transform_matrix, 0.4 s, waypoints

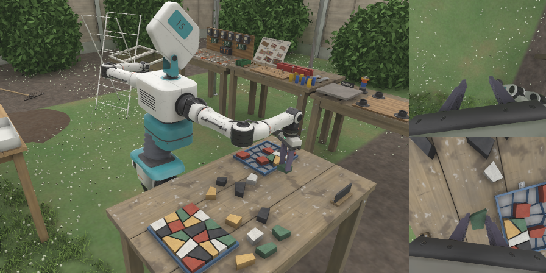R 357 -548 91, 0 0 -100, 35 94 0, 45. L 222 625 70, 0 0 -100, 49 -87 0, 68. Base. Camera -665 -1284 873, 53 71 -47, 81 -59 1
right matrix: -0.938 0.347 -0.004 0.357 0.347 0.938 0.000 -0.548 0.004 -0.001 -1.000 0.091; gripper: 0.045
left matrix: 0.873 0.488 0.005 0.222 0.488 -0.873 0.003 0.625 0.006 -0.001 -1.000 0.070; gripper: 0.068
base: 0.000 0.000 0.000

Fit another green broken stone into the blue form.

right matrix: -0.966 -0.259 0.005 0.428 -0.259 0.966 0.001 -0.450 -0.005 0.000 -1.000 0.091; gripper: 0.035
left matrix: 0.877 0.480 0.005 0.222 0.480 -0.877 0.004 0.625 0.007 -0.001 -1.000 0.070
